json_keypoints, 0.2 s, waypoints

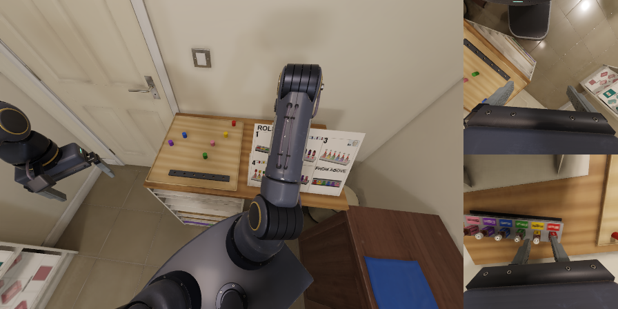R 400 -622 128, 0 0 -100, 70 72 0, 42. L 413 166 324, 0 0 -100, 0 100 0, 110. Base. Head -35 55. Camera 31 -43 739, 47 -33 -82, -58 -82 0
{"right": {"points": [400.5, -621.5, 247.6, 378.6, -644.0, 127.7, 421.6, -599.5, 127.5]}, "left": {"points": [413.6, 165.9, 444.0, 413.3, 231.1, 324.1, 413.3, 101.1, 323.9]}, "base": [0.0, 0.0, 0.000], "head": [-0.615, 0.961]}

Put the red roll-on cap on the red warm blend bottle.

{"right": {"points": [440.2, -587.4, 247.3, 419.3, -610.1, 127.3, 460.8, -564.2, 127.4]}, "left": {"points": [413.3, 166.0, 444.0, 413.2, 231.0, 324.0, 413.2, 101.0, 324.0]}}
